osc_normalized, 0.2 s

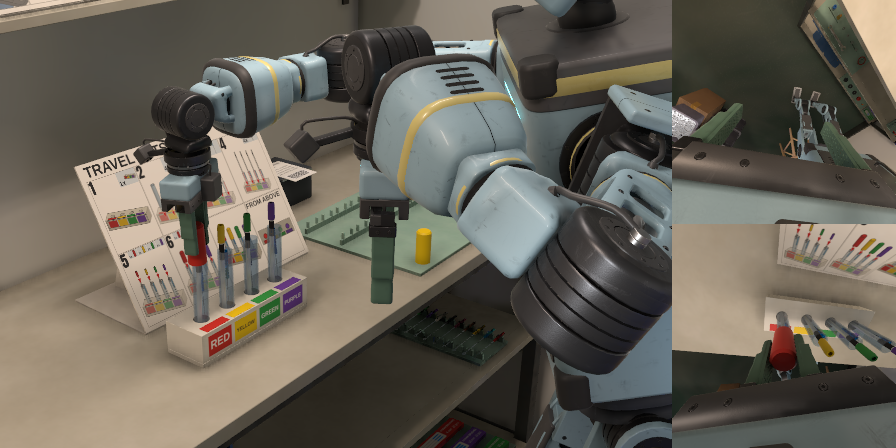R 566 -119 195, -4 -2 -100, -23 -97 3, 29. L 279 324 381, 0 0 -100, 0 -100 0, 110. Base. Camera 282 1205 807, 5 -92 -40, -100 -5 1

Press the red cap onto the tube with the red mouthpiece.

[-0.003, 0.000, -0.007, 0.032, -0.038, 0.000, 1.00, 0.000, 0.000, 0.000, 0.000, 0.000, 0.000, -1.00, 0.000, 0.000, 0.000]
